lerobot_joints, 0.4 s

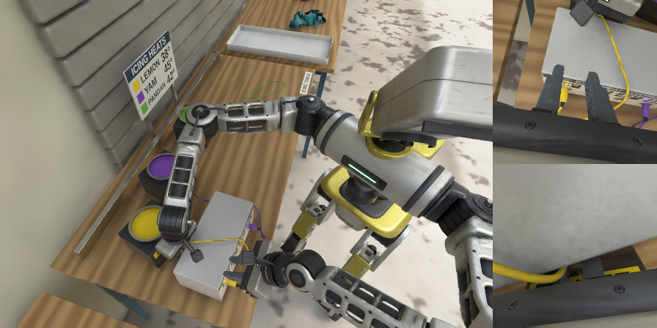R joints 90 41 -102 84 -96 82 -64, 515 -256 868, 4 -13 -99, 95 30 -1, 14. L joints 104 26 -107 109 -109 32 37, 458 -77 988, 35 -66 -66, -88 -48 0, 27. Torso joints 382. Base. Camera 589 122 1662, -42 -48 -77, -75 66 0
{"right_j1.pos": 90.1, "right_j2.pos": 41.4, "right_j3.pos": -101.7, "right_j4.pos": 84.2, "right_j5.pos": -95.9, "right_j6.pos": 82.2, "right_j7.pos": -63.5, "right_grip.pos": 13, "left_j1.pos": 103.5, "left_j2.pos": 25.6, "left_j3.pos": -106.8, "left_j4.pos": 109.3, "left_j5.pos": -109.2, "left_j6.pos": 32.2, "left_j7.pos": 36.9, "left_grip.pos": 24, "t1.pos": 381.7, "forward.pos": 0.0, "left.pos": 0.0, "turn_left.pos": 0.0}

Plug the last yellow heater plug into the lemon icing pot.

{"right_j1.pos": 89.9, "right_j2.pos": 41.5, "right_j3.pos": -101.8, "right_j4.pos": 83.6, "right_j5.pos": -96.1, "right_j6.pos": 81.9, "right_j7.pos": -64.1, "right_grip.pos": 0, "left_j1.pos": 103.5, "left_j2.pos": 25.5, "left_j3.pos": -106.8, "left_j4.pos": 109.3, "left_j5.pos": -109.2, "left_j6.pos": 32.2, "left_j7.pos": 36.9, "left_grip.pos": 24, "t1.pos": 381.7, "forward.pos": 0.1, "left.pos": -0.1, "turn_left.pos": 0.0}
